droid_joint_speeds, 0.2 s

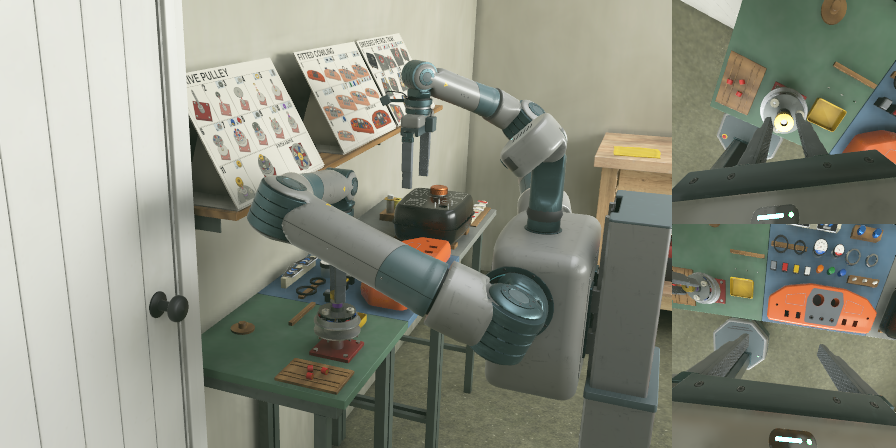R joints 149 63 -113 108 -56 111 -134, 432 -404 1154, 0 0 -100, 0 -100 0, 128. L joints 112 7 -99 100 -70 81 -56, 508 -79 948, 0 0 -100, 57 -82 0, 43. Torso joints 580. Camera -115 1371 1632, 38 -87 -31, -92 -40 0

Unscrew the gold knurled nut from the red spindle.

[0.00, 0.00, 0.00, 0.00, 0.00, 0.00, 0.00, 0.00, -0.20, 0.02, 0.23, -0.01, -0.16, 0.22, -2.12, 0.66, 0.000]
